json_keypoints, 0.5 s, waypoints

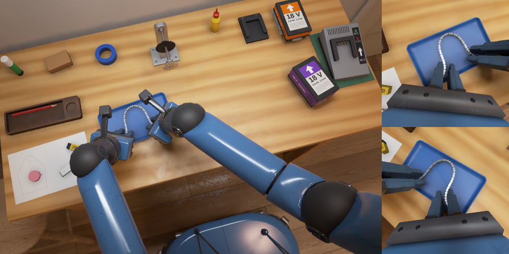R 535 154 21, 33 37 -87, 75 -66 0, 15. L 525 235 21, 44 -24 -87, -48 -88 0, 16. Camera 258 114 851, 28 -7 -96, -25 -97 -1
{"right": {"points": [495.8, 109.2, 125.5, 522.1, 165.6, 21.4, 548.5, 142.2, 21.3]}, "left": {"points": [472.6, 263.9, 125.3, 516.8, 219.3, 21.5, 533.8, 250.7, 21.4]}}

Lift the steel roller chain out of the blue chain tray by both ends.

{"right": {"points": [496.1, 109.3, 124.2, 527.9, 160.7, 20.1, 543.1, 147.3, 20.1]}, "left": {"points": [472.4, 263.5, 125.2, 520.6, 226.2, 21.3, 530.0, 243.8, 21.2]}}
